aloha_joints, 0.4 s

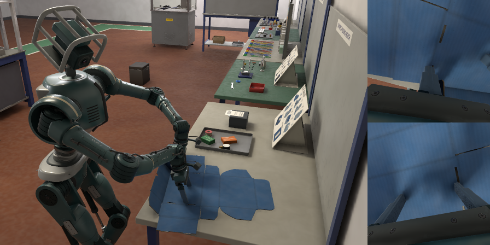R joints 67 19 -93 82 55 -72 71, 514 -49 17, 27 0 -96, -1 -100 0, 109. L joints 64 35 -85 92 70 -76 59, 462 133 27, 1 -9 -100, 3 -100 9, 0. Torso joints 429. Base. Camera 631 -1226 903, -11 90 -42, 99 12 1
[1.115, 0.611, -1.486, 1.606, 1.230, -1.326, 1.035, 0.00, 1.177, 0.325, -1.623, 1.435, 0.959, -1.251, 1.237, 0.99, 0.429, 0.000, 0.000, 0.000]

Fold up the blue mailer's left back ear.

[1.155, 0.704, -1.438, 1.541, 1.308, -1.314, 0.862, 0.00, 1.146, 0.332, -1.632, 1.400, 0.961, -1.202, 1.211, 1.00, 0.427, 0.000, 0.000, 0.000]
